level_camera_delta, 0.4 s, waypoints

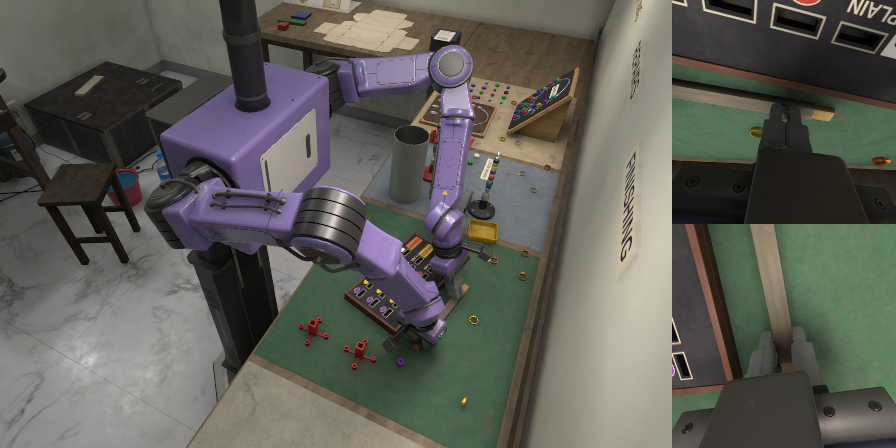R 193 914 545, 17 96 20, 76 0 -65, 19. L 288 898 667, 25 94 -23, 66 1 75, 5. Base. Camera 930, -1 70 71, 100 1 0

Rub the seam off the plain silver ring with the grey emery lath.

R500500500500500500481 L469503459512499512495 B500500500
